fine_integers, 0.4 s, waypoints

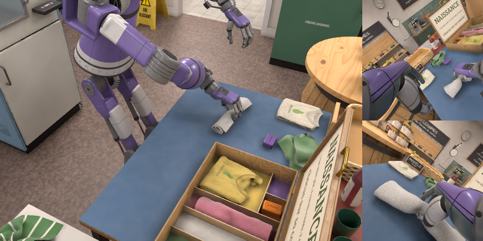R 518 11 824, 29 0 -96, 96 0 29, 5, tips 20 42 121, 31 60 125, 4 63 125, -13 58 122. L 448 187 1050, 13 -4 -99, -94 30 -14, 52, tips 15 -14 124, 21 -80 125, 4 -80 125, -13 -81 122. Base. Camera 785 -1007 1699, -33 67 -66, 89 45 0
51840,1078,82367,20594,20671,3099,460,1972,4204,12090,3103,6022,12516,380,6306,12542,-1296,5825,12243,44786,18740,105044,-18065,24691,-1712,5156,1510,-1359,12442,2093,-8006,12523,399,-8024,12520,-1261,-8079,12157,0,0,0

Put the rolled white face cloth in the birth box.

52045,791,86096,20839,21329,2247,0,2080,7516,10209,1949,3734,11410,437,4819,11961,-1285,5566,12164,44840,18724,104988,-18063,24687,-1714,5185,1547,-1474,12439,2089,-7984,12525,402,-8004,12521,-1257,-8057,12160,-14,40,-1
